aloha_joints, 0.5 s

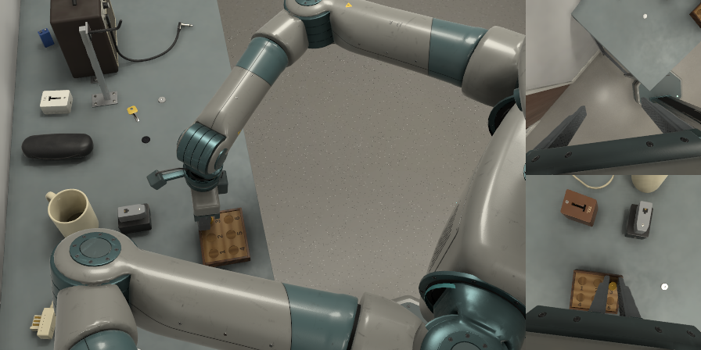R joints 82 11 -97 98 -105 81 -130, 568 48 856, 9 3 -100, 62 -79 4, 19. L joints 92 10 65 137 70 106 30, 229 531 1098, 0 0 -100, 0 -100 0, 128. Torso joints 716. Base. Camera 178 485 1909, 27 -47 -84, -88 -47 -1
[1.598, 0.174, 1.130, 2.389, 1.225, 1.845, 0.525, 1.00, 1.424, 0.197, -1.694, 1.703, -1.833, 1.410, -2.271, 0.15, 0.716, 0.000, 0.000, 0.000]

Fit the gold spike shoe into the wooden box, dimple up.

[1.598, 0.174, 1.130, 2.389, 1.225, 1.845, 0.525, 1.00, 1.416, 0.195, -1.699, 1.696, -1.842, 1.403, -2.273, 0.12, 0.716, 0.000, 0.000, 0.000]
